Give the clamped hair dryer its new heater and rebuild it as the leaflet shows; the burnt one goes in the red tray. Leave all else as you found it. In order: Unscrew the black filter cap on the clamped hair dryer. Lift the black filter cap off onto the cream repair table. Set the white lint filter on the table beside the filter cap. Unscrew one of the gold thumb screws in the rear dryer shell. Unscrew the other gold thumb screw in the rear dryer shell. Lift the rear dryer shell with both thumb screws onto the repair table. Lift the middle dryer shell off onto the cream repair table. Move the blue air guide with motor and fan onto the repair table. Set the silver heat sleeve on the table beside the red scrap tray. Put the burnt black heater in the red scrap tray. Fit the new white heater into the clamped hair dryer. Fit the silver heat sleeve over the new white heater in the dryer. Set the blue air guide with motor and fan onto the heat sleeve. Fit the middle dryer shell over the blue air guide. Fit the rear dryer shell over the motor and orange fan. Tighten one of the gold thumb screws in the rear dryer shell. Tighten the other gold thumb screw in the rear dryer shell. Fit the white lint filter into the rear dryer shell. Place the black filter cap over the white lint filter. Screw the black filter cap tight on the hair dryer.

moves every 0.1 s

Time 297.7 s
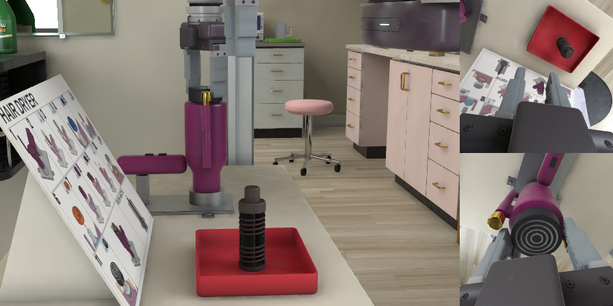C511 R489536571500600500439500580070e530427591 L505515509500600500536500407030e552407518

R501500501500458500500
R501500501500449500500
R501499501500447500500
R501499500500447500500
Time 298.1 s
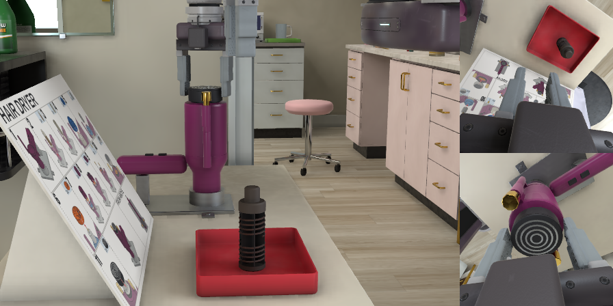C511 R489537571500600500402500520070e530427592 L505515509500600500536500407030e552407518

R501499500500448501500
R501499501500448501500
R501499501500447500500
R501499501500447500500
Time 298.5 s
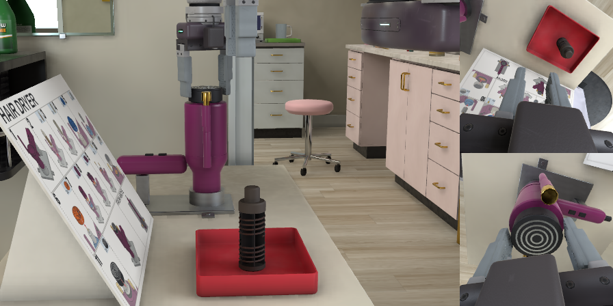C511 R489537571500600500418500443070e530427591 L505515509500600500536500407030e552407518

R501499501500451501500
R501499501500470501500
R501499500500490500500
hold
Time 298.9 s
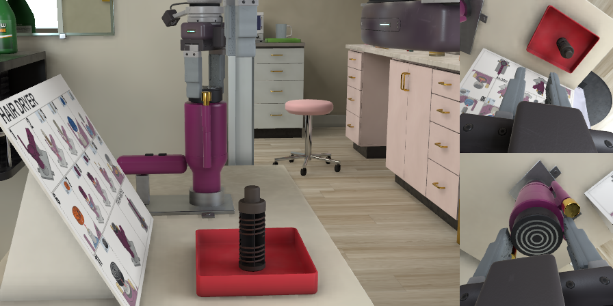C511 R489537571500600500453500412070e530427591 L505515509500600500536500407030e552407518

hold
R501499501499501500486
hold
R501499501500500500500
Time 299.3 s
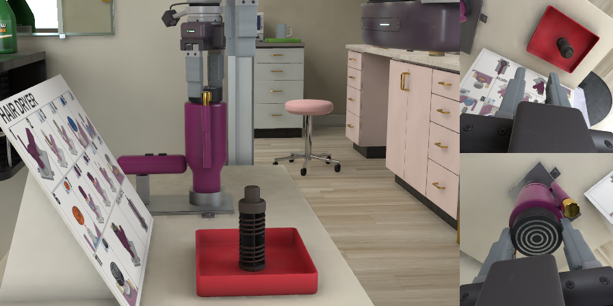C511 R489537571500600499452500412062e530427592 L505515509500600500536500407030e552407518

hold
R501499501500503500500
R501499501500522500491
R501500501500543500500
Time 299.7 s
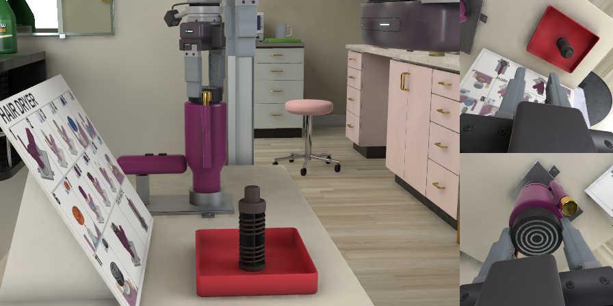C511 R489537571500600500440500420062e530427592 L505515509500600500536500407030e552407518

R501500501500551500500
R501500501500552500500
R501500501500552499500
R501500501500553499500
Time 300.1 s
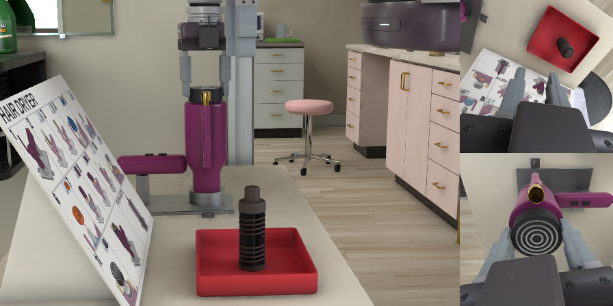C511 R489537571500600500401500486062e530427592 L505515509500600500536500407030e552407518

R501500501500553499500
R501500501500553499500
R501500501500552499500
R501500501499549499500
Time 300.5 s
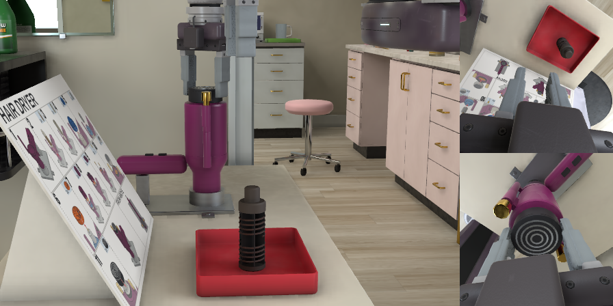C511 R489537571499600500422499563062e530427591 L505515509500600500536500407030e552407518

R501500501499530499500
hold
hold
R501499501499500500500
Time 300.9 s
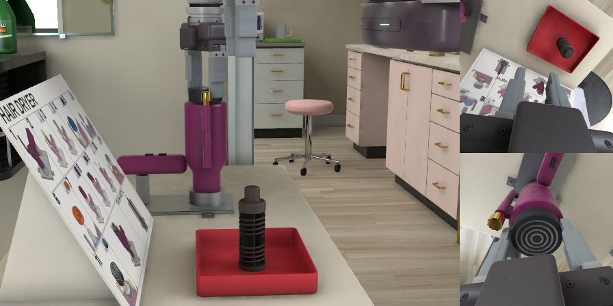C511 R489537571499600501441499581062e530427591 L505515509500600500536500407030e552407518

hold
hold
R501499501499500499510
R501499501499500499509
hold
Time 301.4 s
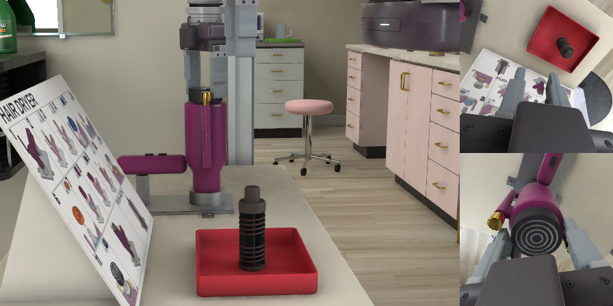C511 R489537571500600500442500581071e530427591 L505515509500600500536500407030e552407518

hold
R501500500500496500500
R501499500500477501500
R501499500500458501500
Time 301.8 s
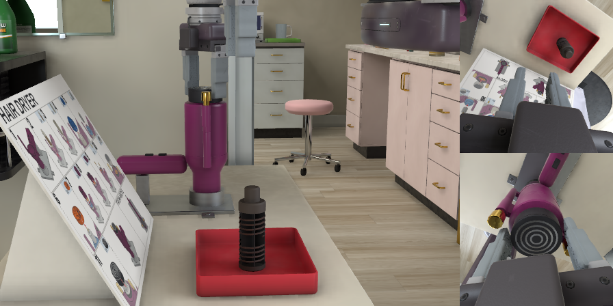C511 R489537571500600500430500571071e530427591 L505515509500600500536500407030e552407518

R502499501500450500500
R501499501500448500500
R501499501500446500500
R501499500500447500500
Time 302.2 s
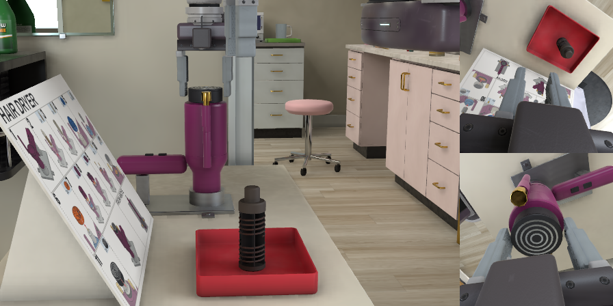C511 R489537571500600500400500500071e530427592 L505515509500600500536500407030e552407518

R501499500500448501500
R501499501500447501500
R501499501500447500500
R501499501500451500500
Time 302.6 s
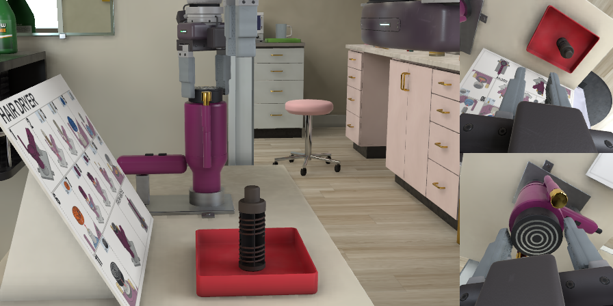C511 R489537571500600500424500435071e530427591 L505515509500600500536500407030e552407518

R501500501500470501500
hold
R501499500500499500500
hold
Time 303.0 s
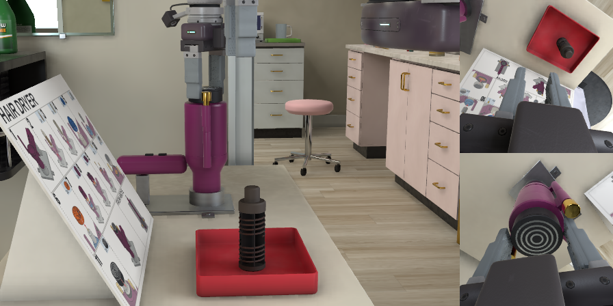C511 R489537571500600500453500412071e530427591 L505515509500600500536500407030e552407518

hold
R501499501500500500485
hold
hold
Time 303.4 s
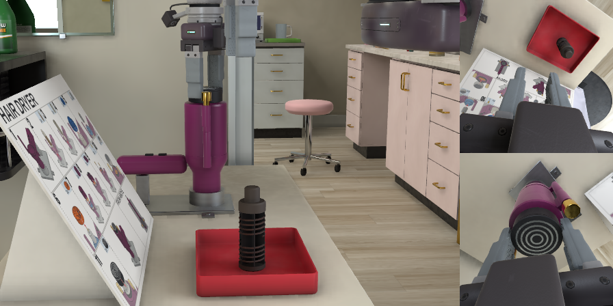C511 R489537571500600500453500412063e530427591 L505515509500600500536500407030e552407518

hold
R500499500499504500500
R500499500499523500490
R500499501500542500500
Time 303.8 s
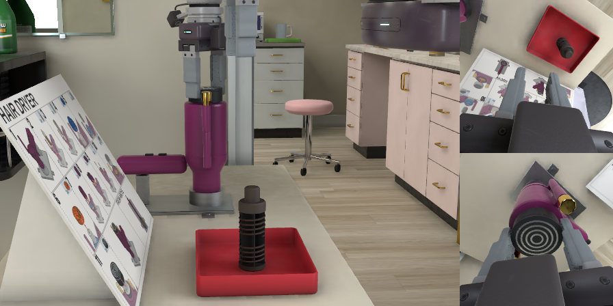C511 R489537571500600500433500426063e530427591 L505515509500600500536500407030e552407518

R500499501500551500500
R500499501500552500500
R501499501500553500500
R501499501500553500500
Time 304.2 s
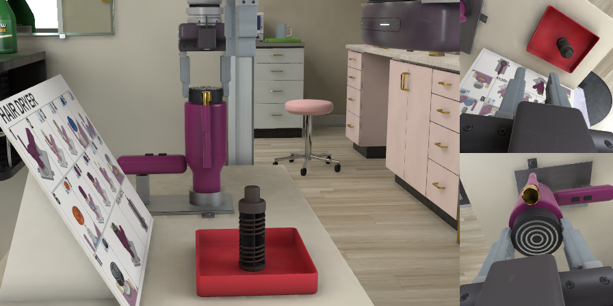C511 R489537571500600500400500497063e530427591 L505515509500600500536500407030e552407518

R501499501500552500500
R501499501500552500500
R501499501500552500500
R501499501500549500500
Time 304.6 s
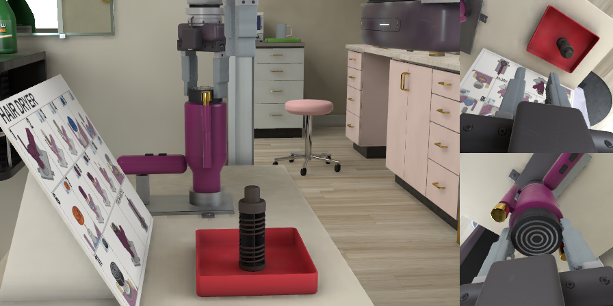C511 R489537571500600500428500569063e530427591 L505515509500600500536500407030e552407518

R501499501500530500500
R501499501500510500500
hold
hold
R501499501500500500510
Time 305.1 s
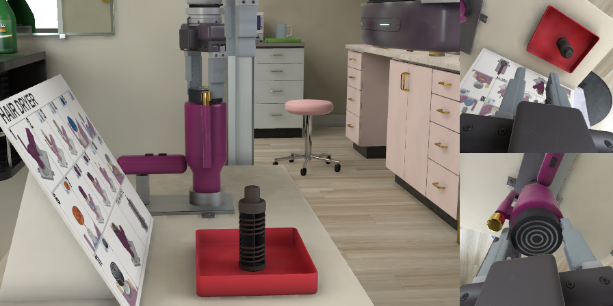C511 R489537571500600500441500581063e530427591 L505515509500600500536500407030e552407518

R501499501500500500508
hold
hold
R501499500500488500500
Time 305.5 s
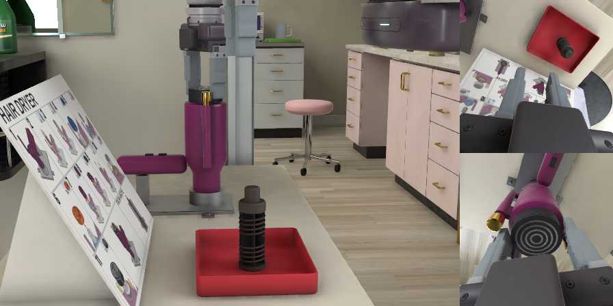C511 R489537571500600500442500581071e530427591 L505515509500600500536500407030e552407518

R501499500500467500500
R501499501500453500500
R501500501500449500500
R501500501500450501500
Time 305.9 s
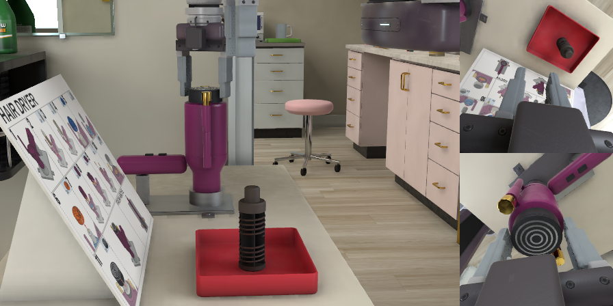C511 R489537571500600500405500531071e530427591 L505515509500600500536500407030e552407518

R501499501499449501500
R502499500500448500500
R501499500500449500500
R501499501500461500500
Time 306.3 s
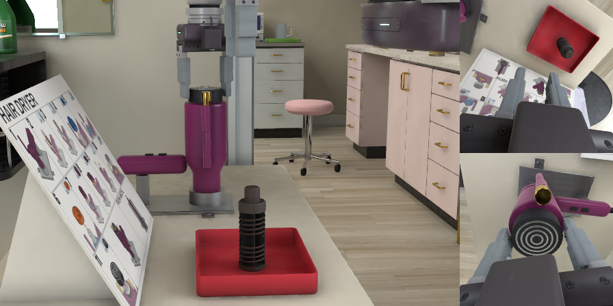C511 R489537571500600500411500455071e530427591 L505515509500600500536500407030e552407518

R501499501500482500500
hold
hold
R501499501500500501486
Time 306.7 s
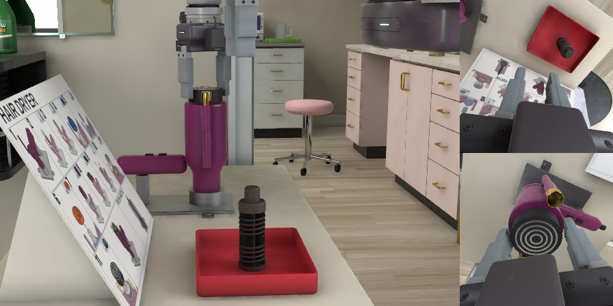C511 R489537571501600500419500441071e530427591 L505515509500600500536500407030e552407518

hold
hold
hold
R501499500500504500500
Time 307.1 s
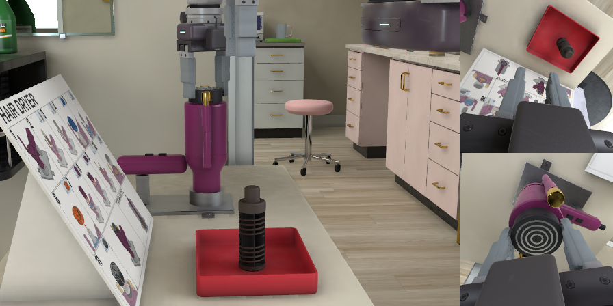C511 R489537571500600500419500441063e530427591 L505515509500600500536500407030e552407518

R501499500500522500500
R501499500500541500490
R501499501500550500500
R501499501500551500500
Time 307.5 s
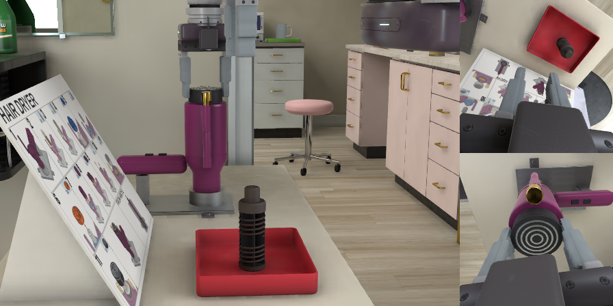C511 R489537571500600500401500489063e530427591 L505515509500600500536500407030e552407518

R501499501500551500500
R501499500499551500500
R501499500499551500500
R501499500500548500500
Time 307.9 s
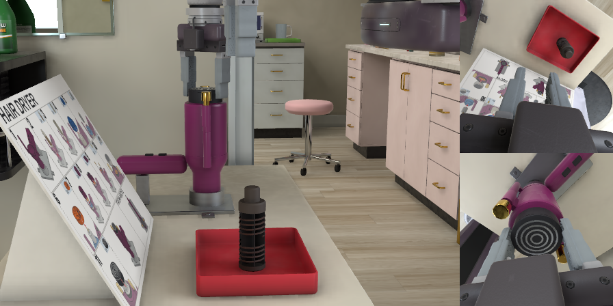C511 R489537571500600500422499563063e530427591 L505515509500600500536500407030e552407518

R501499500499530500500
R501499501499512500500
hold
hold
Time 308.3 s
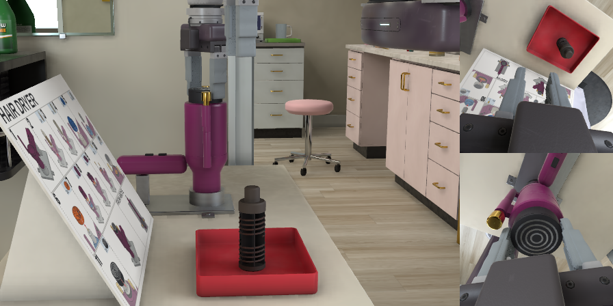C511 R489537571500600500438500578062e530427591 L505515509500600500536500407030e552407518

R500499500500505500515
hold
hold
hold
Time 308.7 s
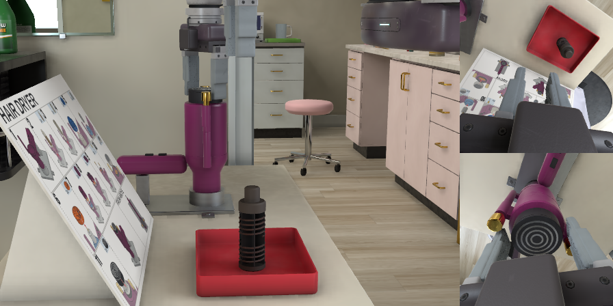C511 R489537571500600500441500580077e530427591 L505515509500600500536500407030e552407518

hold
hold
R501490501500500500516
R501480501
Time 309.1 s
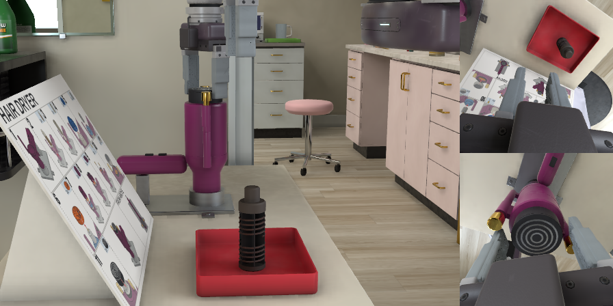C511 R489536571500600500441500581093e531426592 L505515509500600500536500407030e552407518

R502470503
R503465508
R503467520
R504472533
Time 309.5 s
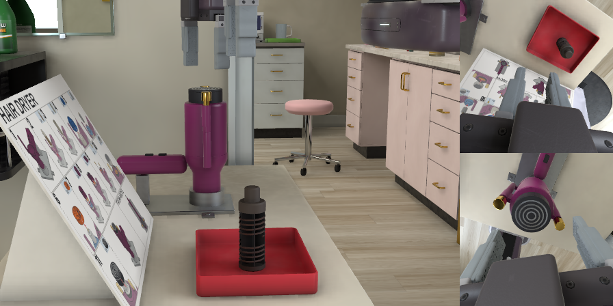C511 R489522575499600500441499581093e536417596 L505515509500600500536500407030e552407518

R506479544
R506486550
R506492549
R506495546
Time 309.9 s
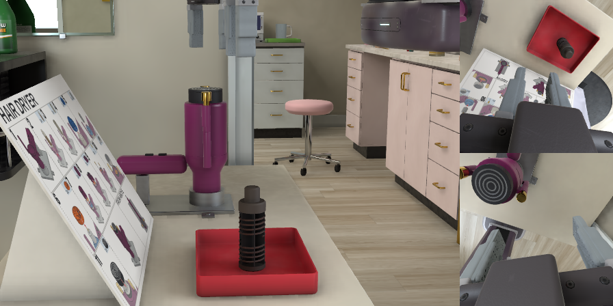C511 R491515595499600499441500581093e540410608 L505515510500600500536500407030e552407518

R505498535
R504499523
R502499511
R501500504
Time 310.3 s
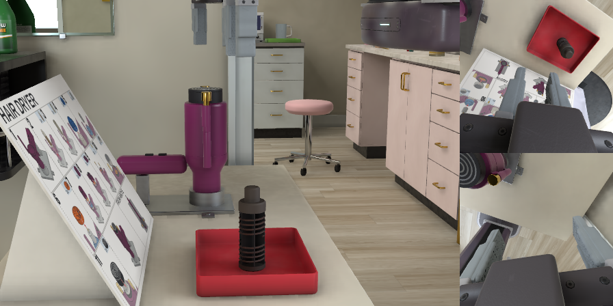C511 R492515605500600500441500581093e541408613 L505515510500600500536500407030e552407518

R501500501
hold
L501499500500500500540
L501499500500500500540
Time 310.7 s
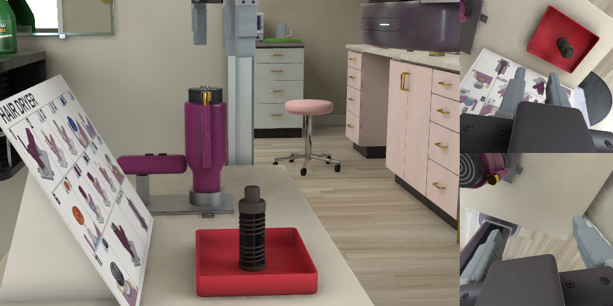C511 R492515606500600500441500581093e541408613 L505515509500600500536500407036e552407518

L501499501500500501540
L501499501500500501528
hold
hold
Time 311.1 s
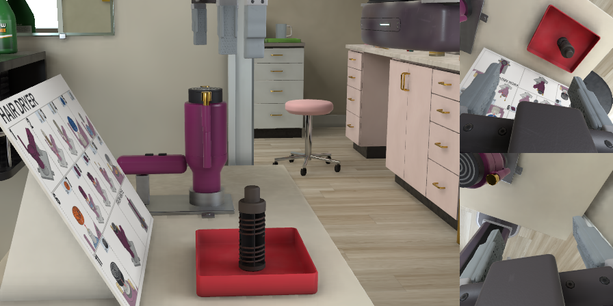C511 R492515606500600500441500581093e541408613 L505515510500600500536500407094e552407518

R501499500
hold
hold
hold
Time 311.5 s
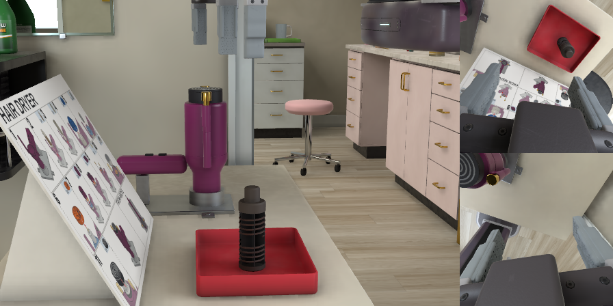C511 R492515606500600500441500581093e541408613 L505515510500600500536500407094e552407518

hold
hold
hold
hold
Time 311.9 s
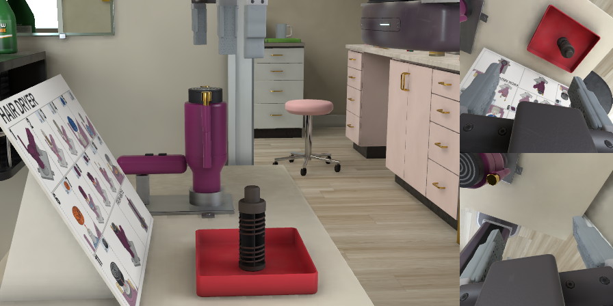C511 R492515606500600500441500581093e541408613 L505515510500600500536500407094e552407518

done
